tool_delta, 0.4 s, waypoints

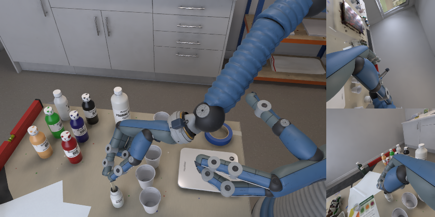R -144 614 362, -54 62 -56, -69 5 72, 0, tips 26 64 198, 30 86 200, 11 71 102, -19 68 90. L 146 403 334, -75 -10 65, 64 -32 69, 154, tips 26 17 196, 37 -167 199, 7 -168 200, -22 -169 194. Camera 808, 0 71 71, 100 0 0

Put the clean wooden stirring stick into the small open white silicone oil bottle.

R459503533500501500501t501510497i502490497m500500500r500499500 L500500500500500500500
